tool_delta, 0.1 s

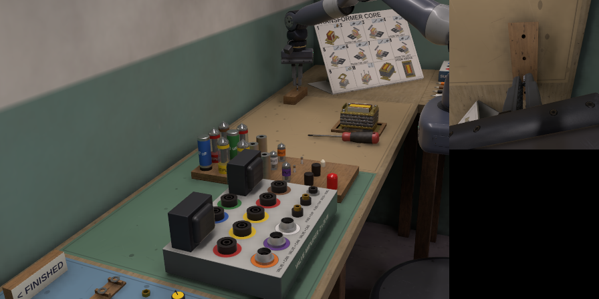R 237 467 1802, -1 100 0, -98 -1 21, 8. Base. Camera 1329, -2 37 93, 100 7 0

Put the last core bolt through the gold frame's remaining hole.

R501500474500500500492 B500500500
